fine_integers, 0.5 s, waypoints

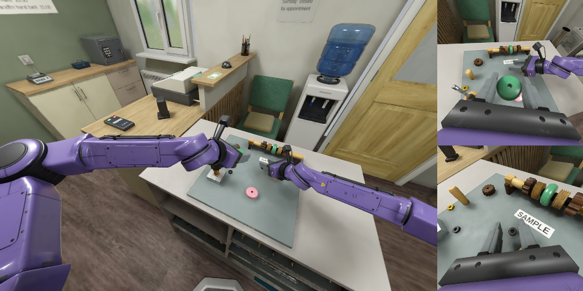R 604 -191 65, 74 35 -58, 42 -91 -1, 36. L 491 -43 246, 59 -57 -58, -69 -72 0, 51. Base. Camera 133 5 607, 73 5 -68, 6 -100 0
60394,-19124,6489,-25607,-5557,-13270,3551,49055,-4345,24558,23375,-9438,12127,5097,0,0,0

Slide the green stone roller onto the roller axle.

60380,-19121,6501,-25609,-5556,-13273,3551,54451,3560,27452,24040,-8446,12457,4098,3,0,4
